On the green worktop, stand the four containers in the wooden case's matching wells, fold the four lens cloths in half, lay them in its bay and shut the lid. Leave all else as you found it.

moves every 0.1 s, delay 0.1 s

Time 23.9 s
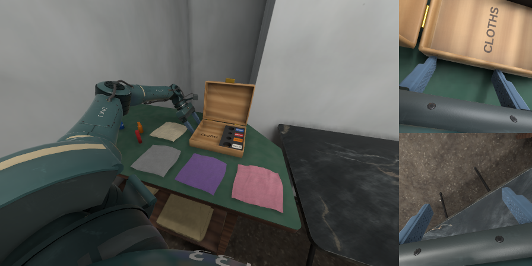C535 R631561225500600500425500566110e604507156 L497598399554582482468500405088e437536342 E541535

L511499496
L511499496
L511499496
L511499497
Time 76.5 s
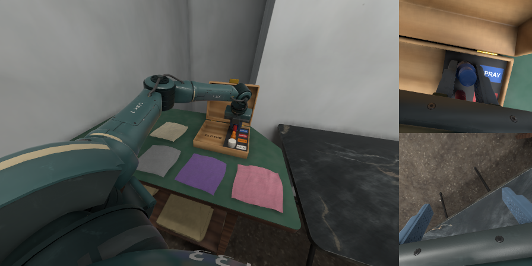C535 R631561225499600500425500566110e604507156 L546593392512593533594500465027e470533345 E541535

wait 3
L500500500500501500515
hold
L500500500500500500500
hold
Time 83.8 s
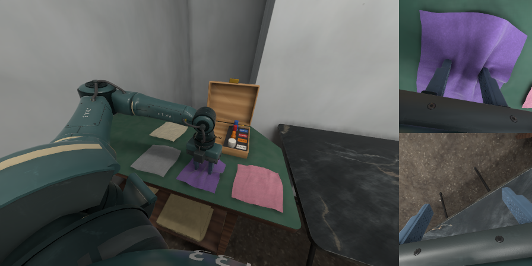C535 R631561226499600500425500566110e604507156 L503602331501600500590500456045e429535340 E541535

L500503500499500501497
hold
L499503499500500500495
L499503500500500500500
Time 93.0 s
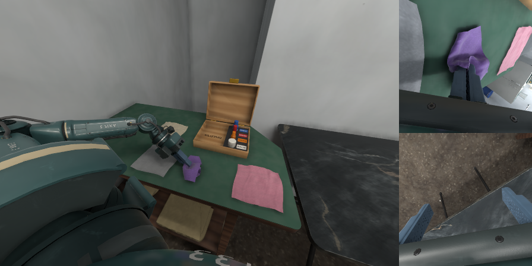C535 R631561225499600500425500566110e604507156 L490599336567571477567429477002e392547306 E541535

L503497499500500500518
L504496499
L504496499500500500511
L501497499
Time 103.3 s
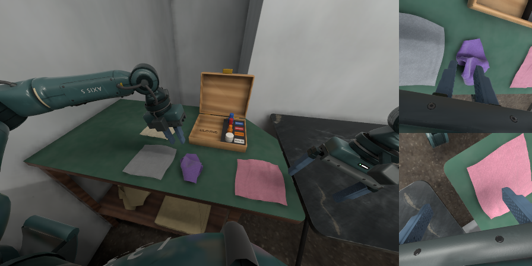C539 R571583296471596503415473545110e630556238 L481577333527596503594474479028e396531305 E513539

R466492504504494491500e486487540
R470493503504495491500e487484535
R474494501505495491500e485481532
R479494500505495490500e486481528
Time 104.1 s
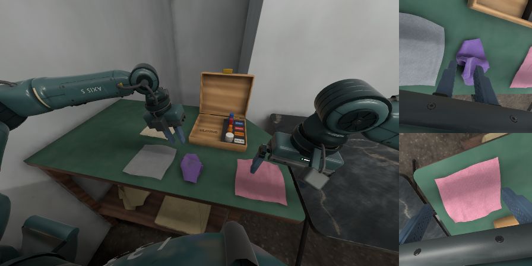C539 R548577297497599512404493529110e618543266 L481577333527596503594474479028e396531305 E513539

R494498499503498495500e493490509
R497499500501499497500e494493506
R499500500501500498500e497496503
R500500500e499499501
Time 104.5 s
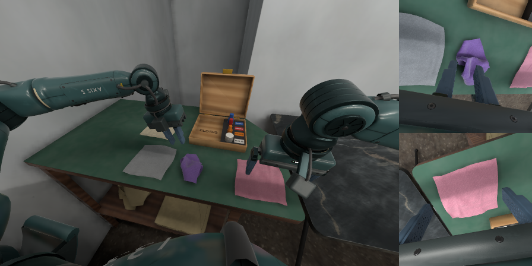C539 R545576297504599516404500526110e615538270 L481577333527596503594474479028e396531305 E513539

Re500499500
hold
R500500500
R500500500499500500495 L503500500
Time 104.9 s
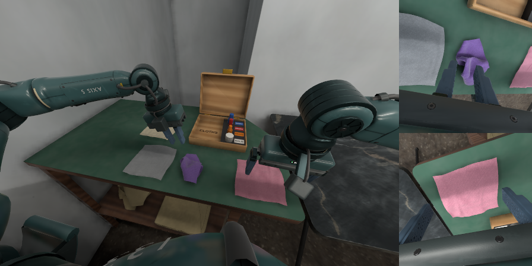C539 R545576297505598517404500527110e614537270 L481577333527596503594474479028e396531305 E513539

R500501500 L511500501501500501500
R500503500500499500485 L521500502502500503500
R500505500 L533499504502501504500
R500506500500500500473 L543499505503501505500
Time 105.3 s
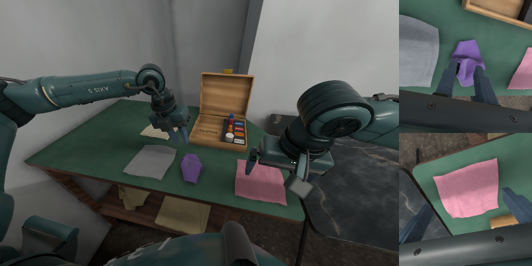C539 R545577297505599517403500526110e614538270 L486577334525597504595476479028e401530308 E513539

R500507500 L547499505504501506500
R500507500500500501479 L547499504504501506500
R500507500 L546500503503501505500
R500507500500500500485 L547502502503500504500e552490509
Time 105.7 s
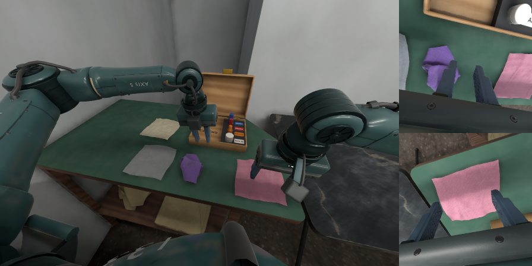C539 R545580297504599516403500526074e615539270 L505577336517598508596486476028e422526318 E513539

R500507500 L546505499503500504500e551492505
R500507500500500500485 L545507496503501503500
R500507500 L545510494503501503500
R500507500500500500487 L545512493503501503500
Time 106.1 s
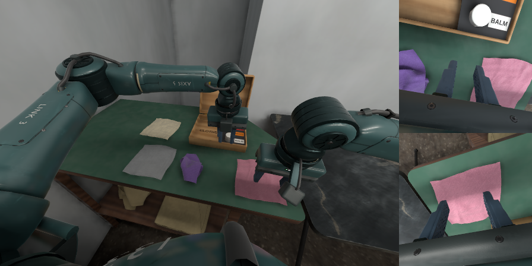C539 R545583297504599516403500526050e615541270 L525579335510599512597493475028e445523321 E513539

R500506499 L545513492502501502500
R500506500500500500493 L543513492502500502500
R500505500 L537511493502500502500
R500503500500500500497 L529508495
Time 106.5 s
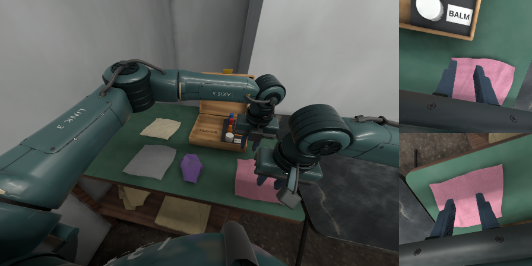C539 R545585297505599516403500526031e615542270 L544584332506599515597498474028e466526318 E513539

R500502500 L520505497501501500500
R500502500 L512503498
L506502499501500500500
hold
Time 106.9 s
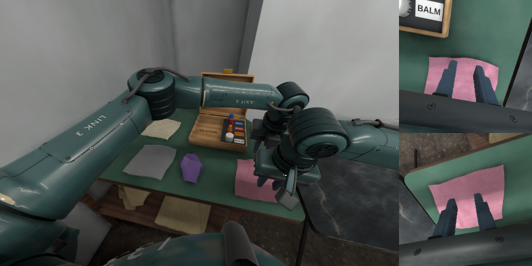C539 R545587297505599516403500526028e615543270 L554587330505599516596500473028e476528314 E513539

hold
R500504500 L499503500
R499509500 L500508499
R499516500 L500516499
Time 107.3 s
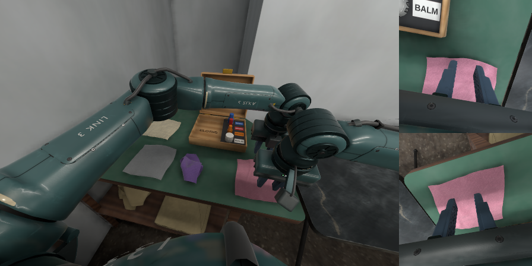C539 R545587297505599516403500526028e615543270 L554587330505598517596500474028e477528314 E513539

R499520500 L500520499500500500503
R499519501 L500519499
R499516500 L500515499
R499511500 L500511499
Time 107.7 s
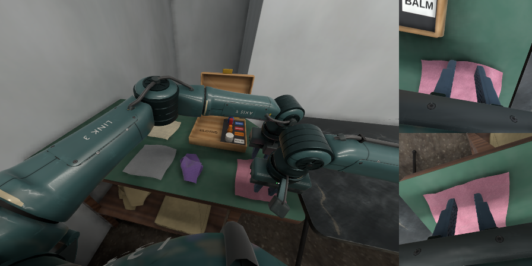C539 R545595297505599516403500526028e615548269 L554595330505598517596500474031e477532314 E513539

R500507500 L500507500
L500503500
R500501500
hold
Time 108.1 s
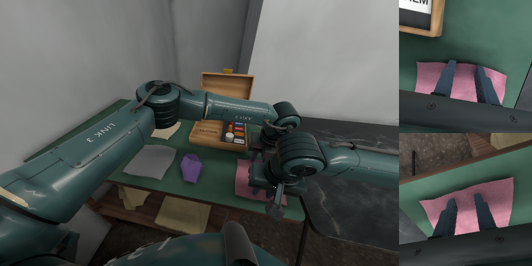C539 R545598297505599516403500526028e615550269 L554598330505598517597500474031e477534315 E513539

hold
L500501500
R500501500 L500502500
R500502500 L500502500
R500503500 L500502500
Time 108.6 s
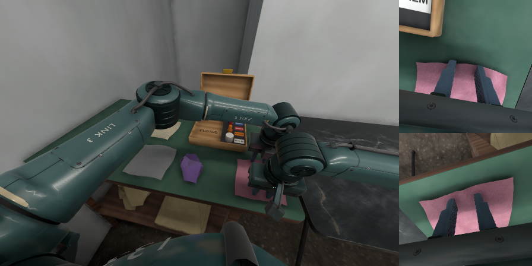C539 R545599297504599516403500526028e615550269 L554599330505598517597500474031e477534315 E513539

R500503501 L500503500
R500503501 L500503501
L500503501500500500497
R501502500 L500503501500500500496
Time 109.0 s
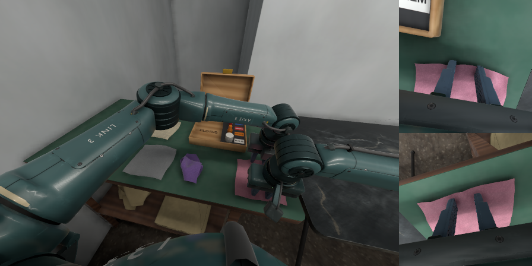C539 R544600297504599516403500526028e615550269 L554600330505598517596500474031e478534315 E513539

R501503501500500500497
R501503501 L500503500500500500497
R500503501
R500503501
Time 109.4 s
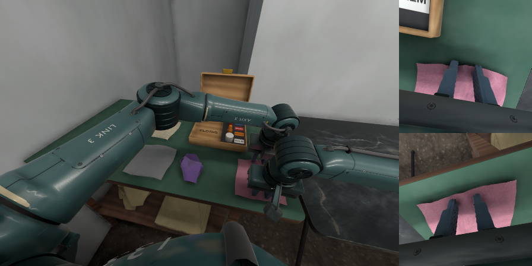C539 R545601298504599516403500526025e615551269 L555600330505598517596499474025e478535315 E513539

R500503501500500500497 L500503500500500501497
hold
R501502500500500500497
hold
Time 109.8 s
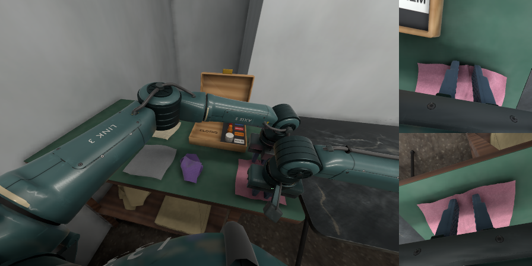C539 R545601298504599517403500526020e615551269 L555600330505598517596500474022e478535315 E513539

R501503500500500500497 L500504501500500500496
L500503501
L499503501500500500497
hold
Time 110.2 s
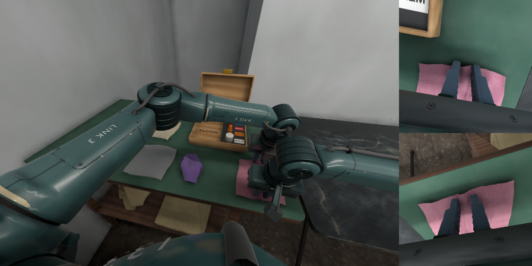C539 R545601298504598517403500526018e615551269 L555600330505598517596500474016e478535315 E513539

R500502500500500500496 L499503500500500501497
hold
R500503500500500500497
hold
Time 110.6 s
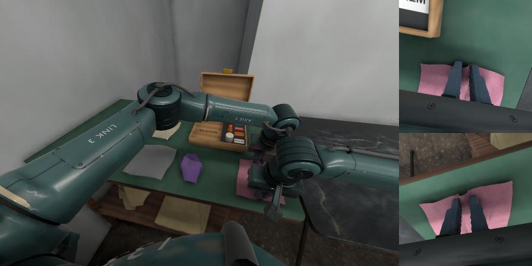C539 R545601298504598517403500526012e615551269 L555600330505598517596500474014e478534315 E513539

R500503500500500500497 L499503500499500500496
hold
L499504501
R500502500
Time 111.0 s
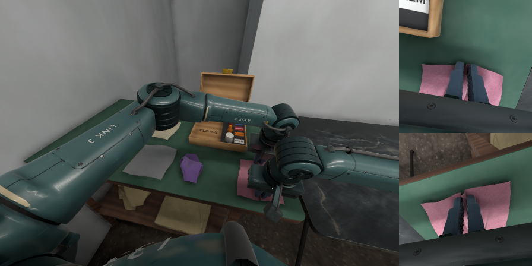C539 R545601298504598517403500526008e615551269 L555600330505598517596499474009e478535315 E513539

R500503500499500500497 L499503500500500501497
hold
R500503500500500500505
L500503501500500500503
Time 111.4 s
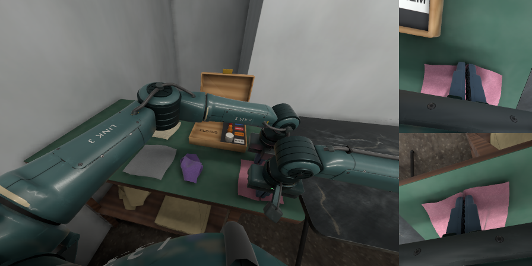C539 R545601298504598517403500526002e615551269 L555600330505599517596500474004e478535315 E513539

R500502500500500500497 L500503501500500500497
hold
R501503500
hold
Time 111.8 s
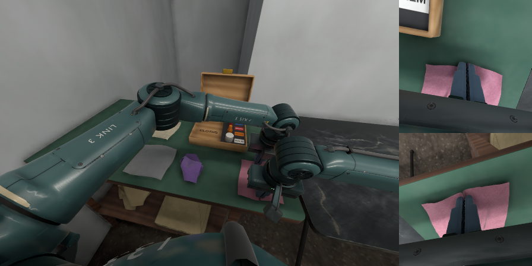C539 R545601298504598517403500526002e615551269 L555600330505599517596500473002e478535315 E513539

hold
R500503500499500500504
L500504501500500500504
L500503501
hold
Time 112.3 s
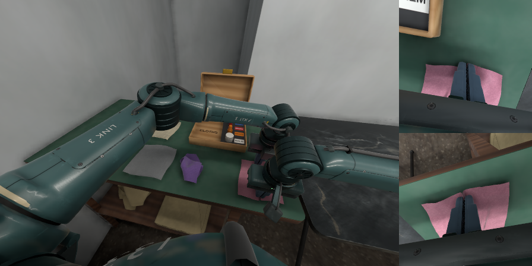C539 R545601298504598517403500526002e615551269 L555600330505599517596500473002e478535315 E513539

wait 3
R500498500 L500498501
R500491501 L499492501
R499482502 L498483502501499500500
R498475502 L498475502
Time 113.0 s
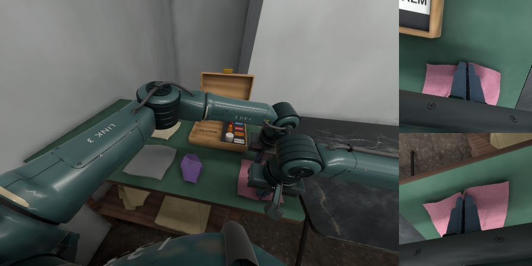C539 R544599298504599516403500526002e615550269 L554598330505599516596500473002e477534315 E513539

R497473502 L498473503
R497473503 L498473503
R496475503 L496475504
R494477504 L493477505
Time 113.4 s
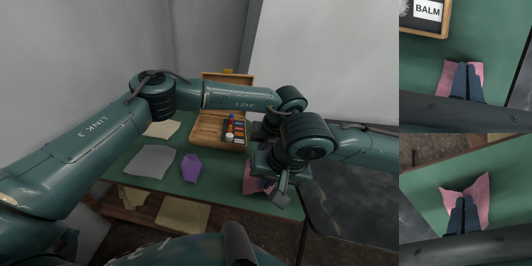C539 R544588299504599517403500526002e614545271 L553587331505598517597500474002e476528314 E513539

R490481507501500500500 L489481507500500499500
R485485510502500500500 L485485510501499498500
R482489512502499500500e487485513 L481489512501499498500
R481491513502499501500e487480511 L480491513501499497500
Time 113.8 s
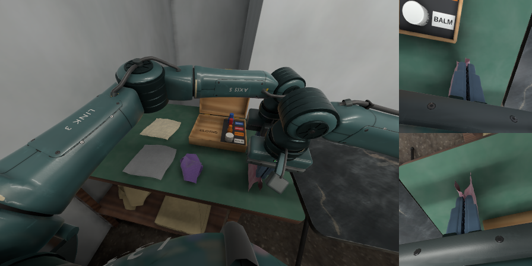C539 R539579302504598518403499526002e609540276 L549578334506598518597499475002e471524316 E513539

R480491514502499501500e484484512 L479491514501499497500
R480491513502499501500e484490512 L479491514501498498500
R483493511502499501500 L481493512501498498500
R486494510502499501500 L485494509501499498500
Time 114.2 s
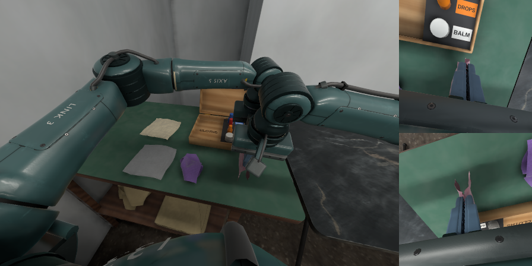C539 R531575307503598521403498524002e602533281 L540574340510598519597495476002e460522318 E513539

R490496507 L490496507
R494497504 L494498505
L497499502
hold
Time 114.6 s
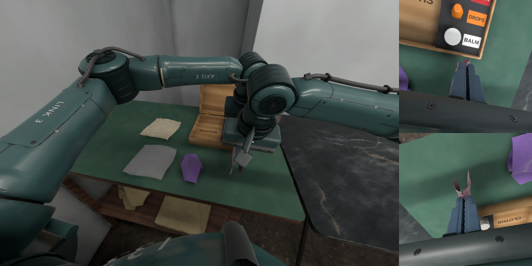C539 R526573311502597522403497523002e598532284 L535572343511597520597494477002e455521319 E513539

hold
hold
hold
hold
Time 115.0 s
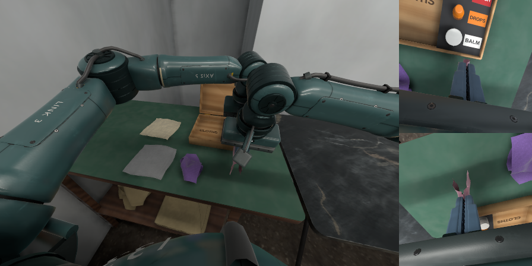C539 R526573311502597522403497523002e598532284 L535572343511597520597494477002e454521319 E513539

hold
hold
hold
R493498503501499501500 L494498503501500499500
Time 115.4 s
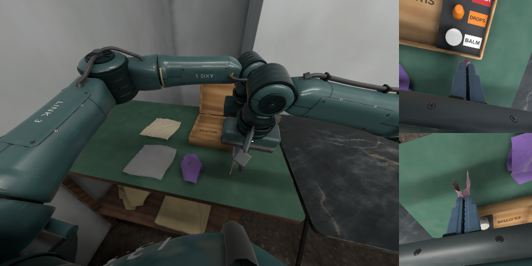C539 R526573311502597522403497523002e598532284 L535572343511597520597494477002e454521319 E513539

R485496507 L486496507501499498500
R476495511502499502500 L476495511501499497500
R470495514502499504500 L470495514501499498500
R467495515502499504500 L467495515502499498500
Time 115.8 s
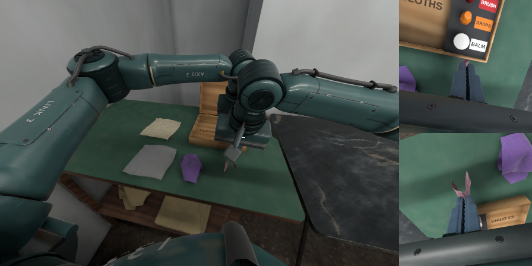C539 R520572313500597524403495522002e593532287 L529571346513597522597492478002e448521320 E513539

R467496517502499504500 L466496517502499498500
R470497520502500504500 L469498521502499498500
R474498524502500503500 L473499525502500499500
R478500528502500503500 L478500528502500499500
